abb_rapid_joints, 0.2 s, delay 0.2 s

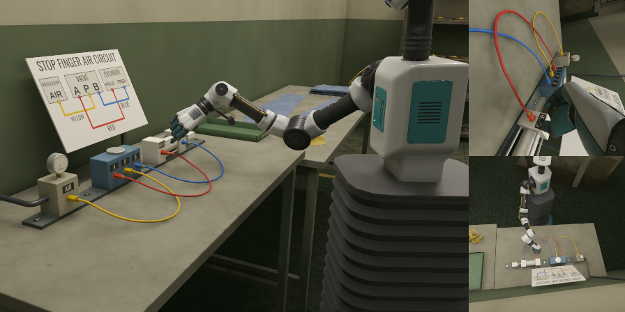R joints 42 28 80 49 -73 -84, 662 -395 114, 60 -29 -74, 41 91 -3, 15, tips 15 26 125, 15 68 125, 7 44 73, -10 41 64, -22 40 59. Torso joints 332. Base. Camera 469 1118 557, -1 -95 -31, -100 0 3
MoveAbsJ [42.2,28.2,79.8,48.6,-73.2,-83.6], vmax, fine, tool0;
g_MoveTo 14.8;
Set_thumb [15.3,26.2,124.6];
Set_index [15.2,68.1,125.3];
Set_middle [6.6,43.8,72.6];
Set_ring [-9.6,41.0,63.9];
Set_little [-21.6,39.5,59.1];
Set_torso [332.5];
Set_base [0.0,0.0,0.0];

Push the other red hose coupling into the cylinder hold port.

MoveAbsJ [37.6,31.0,91.7,49.8,-77.2,-75.9], vmax, fine, tool0;
g_MoveTo 14.6;
Set_thumb [15.4,26.2,124.6];
Set_index [15.0,67.9,125.2];
Set_middle [6.6,43.8,74.2];
Set_ring [-9.6,39.9,65.7];
Set_little [-21.4,39.5,58.6];
Set_base [0.1,0.0,0.0];
